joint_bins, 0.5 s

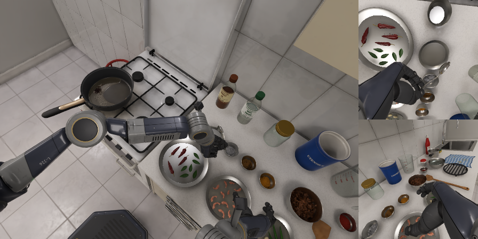R joints 54 55 -51 113 16 -96 98, 558 -331 178, 66 25 -71, 35 -94 0, 84, tips 15 -3 125, 24 96 125, 6 96 125, -10 40 66, -22 39 59. L joints -18 99 -125 26 130 -57 171, 693 -156 106, 62 -65 -44, 31 -31 90, 0, tips 15 -39 124, 23 -53 125, 7 -51 125, -11 -43 56, -22 -42 51. Torso joints 573. Camera 322 -173 815, 42 27 -87, 65 -76 8

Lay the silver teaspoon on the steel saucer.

127 130 129 127 130 127 129 224 128 128 128 128 128 128 128 128 128 128 128 128 128 128 128 127 129 126 127 130 127 127 0 128 128 128 128 128 128 128 128 128 128 128 128 128 128 128 99
